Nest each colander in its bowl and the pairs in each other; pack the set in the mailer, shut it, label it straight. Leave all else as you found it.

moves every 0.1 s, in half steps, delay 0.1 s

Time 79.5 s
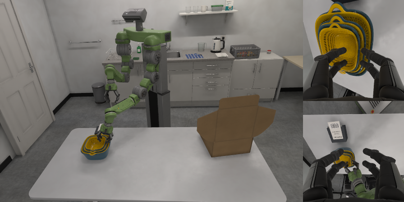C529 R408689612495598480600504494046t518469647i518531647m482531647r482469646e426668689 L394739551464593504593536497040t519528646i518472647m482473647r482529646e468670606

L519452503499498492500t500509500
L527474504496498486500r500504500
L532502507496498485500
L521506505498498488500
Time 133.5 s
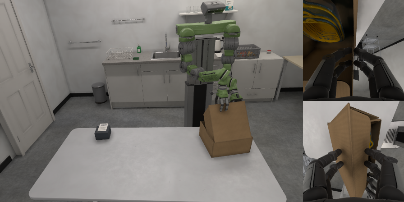C529 R618692566501599490491510599056t519464646i518535646m482536647r482464647e588652640 L661713584507566425600499508005t518509647i518488647m482489646r482509646e671687705

R498502502 L497458545t500516499i500485499m500484500r500516500
R498516512504498501500 L503446554502500502500i500489499m500488500
R496532525508498501500 L516444552508500501500t500507500i500493500m500494500
R495542533498498500500 L550454520518498501500
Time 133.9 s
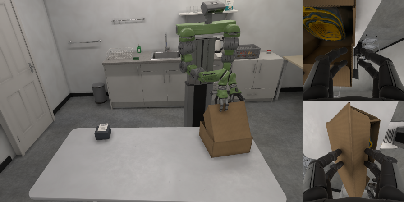C529 R617694567501600492490508599055t519464646i518535646m482535646r482464647e588652640 L661705593506567426600499508032t518524646i518476646m482475646r482523646e673686711

R494546537484500499500 L579468487527498504500
R494550539475500498500i500499500 L587476474531500503500
R494554539473500496500 L581478475529500502500
R494554537471500496500 L566482481522498501500
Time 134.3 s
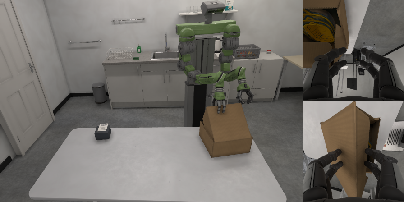C529 R617704575502598480489520597057t519463646i518536647m482536647r482463647e584662652 L677698592505580440600500508035t518526647i518475647m482474646r482525646e668685699

R495556535469500497500t500501500r500501500 L547486489514498500500
R497556533469500497500 L521492495
R496554529473500496500t500501501 L504498501502500500500
R498544523477500498500 L498498502
